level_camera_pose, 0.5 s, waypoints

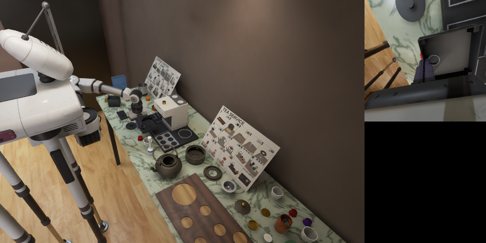R -245 860 1025, 0 100 -1, 84 1 54, 2. Base. Camera 964, 3 62 78, 100 -4 0
R439715506500600499584501554002 B500500500

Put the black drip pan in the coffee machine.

R439718507500600500584500554000
